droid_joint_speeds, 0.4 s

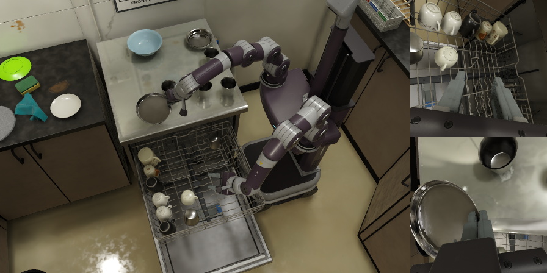R joints -20 31 20 43 151 -77 -70, 599 -107 971, 29 -40 -87, -96 -14 -26, 5. L joints 24 15 62 73 -97 -49 -101, 513 206 743, 52 -59 -62, -30 -80 52, 44. Torso joints 525. Base. Camera 753 857 2241, -16 -50 -85, -95 31 0

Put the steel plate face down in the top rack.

[-0.30, -0.26, 0.11, 0.25, -0.11, 0.06, -0.10, 1.00, -0.02, 0.05, -0.54, 0.03, -0.35, -0.54, 1.14, 0.54, 0.000, 0.000, 0.000, 0.000]
